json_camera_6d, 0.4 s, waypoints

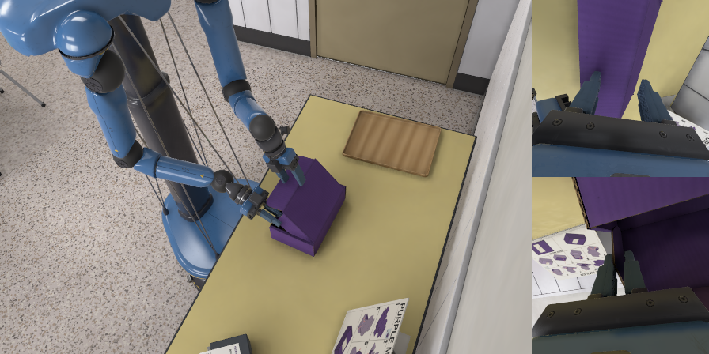R 44 136 1503, 83 55 -11, 54 -75 39, 16. L 86 6 1490, 43 67 61, 75 10 -65, 56. Base. Camera 2189, -11 -58 -81
{"right": {"position": [0.044, 0.136, 1.503], "rotation": [-0.126, 0.381, 0.916, 0.542, -0.747, 0.385], "gripper": 0.016}, "left": {"position": [0.086, 0.006, 1.490], "rotation": [0.495, -0.737, 0.461, 0.754, 0.100, -0.649], "gripper": 0.056}, "base": [0.000, 0.000, 0.000]}

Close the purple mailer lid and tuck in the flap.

{"right": {"position": [0.010, 0.139, 1.498], "rotation": [-0.166, 0.328, 0.930, 0.526, -0.768, 0.365], "gripper": 0.016}, "left": {"position": [0.087, 0.007, 1.491], "rotation": [0.495, -0.737, 0.461, 0.753, 0.098, -0.651], "gripper": 0.056}, "base": [0.000, 0.000, 0.000]}
